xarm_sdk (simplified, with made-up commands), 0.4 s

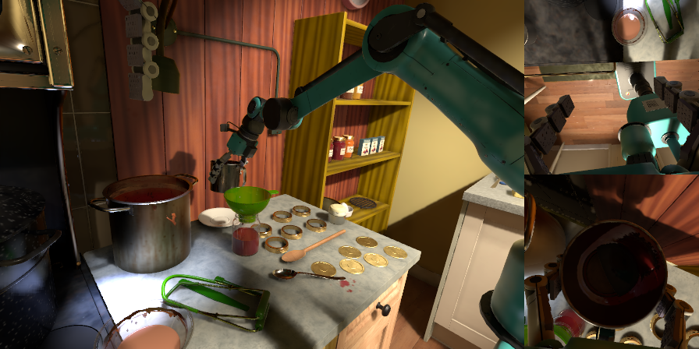R 799 -330 167, 45 14 -88, 6 -99 -13, 94. L 428 204 439, 0 0 -100, 0 -100 0, 116. Camera 164 284 457, 59 -75 -30, -78 -63 6
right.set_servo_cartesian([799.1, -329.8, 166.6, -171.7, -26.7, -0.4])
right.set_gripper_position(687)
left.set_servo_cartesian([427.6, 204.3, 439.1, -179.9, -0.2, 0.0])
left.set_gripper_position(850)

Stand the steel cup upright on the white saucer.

right.set_servo_cartesian([817.3, -331.4, 76.2, -179.7, -30.2, 10.7])
right.set_gripper_position(578)
left.set_servo_cartesian([427.6, 204.3, 439.0, -179.9, -0.1, 0.0])
